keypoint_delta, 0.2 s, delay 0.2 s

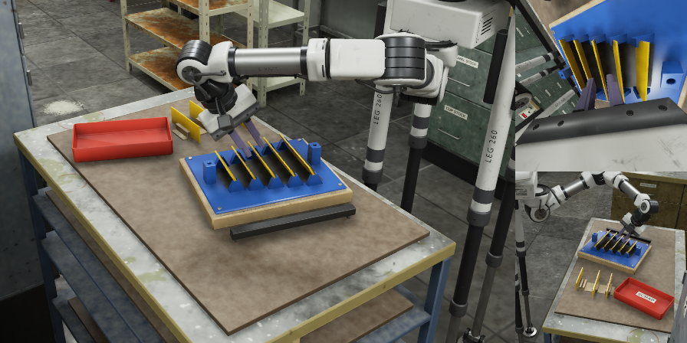R 2 639 1158, 47 86 17, -81 50 -31, 21. Base. Camera 750, 1 52 86, 100 -2 0

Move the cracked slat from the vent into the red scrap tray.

R502506501500499501500499501 B500500500
